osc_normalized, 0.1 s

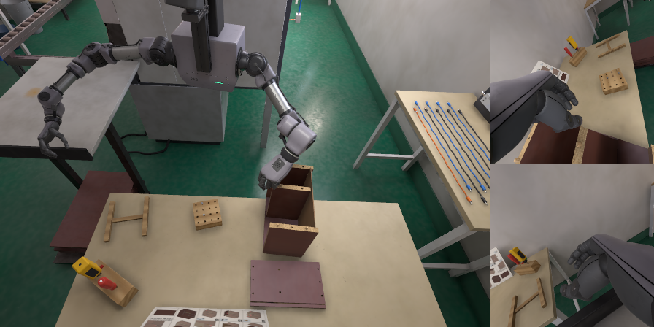R 502 -577 986, 41 77 -50, 88 -47 0, 42, tips 15 18 125, 23 76 126, 5 76 125, -13 76 122, -34 76 109. L 525 365 1075, 4 -1 -100, -72 69 -3, 20, tips 15 -28 125, 22 -64 126, 5 -63 126, -11 -40 66, -27 -38 59. Base. Camera 1047 360 1855, -60 -10 -79, -20 98 3

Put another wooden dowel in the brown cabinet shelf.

[0.000, 0.000, 0.000, 0.000, 0.000, 0.000, 0.12, 0.000, 0.000, 0.000, 0.000, 0.000, 0.000, 0.000, 0.000, 0.000, 0.000, 0.000, 0.000, 0.000, 0.000, 0.000, 0.002, -0.105, -0.080, 0.007, 0.001, -0.049, 0.62, 0.000, 0.000, 0.000, 0.000, 0.000, 0.000, 0.000, 0.000, 0.000, 0.000, 0.000, 0.000, 0.000, 0.000, 0.000, 0.000, 0.000, 0.000]
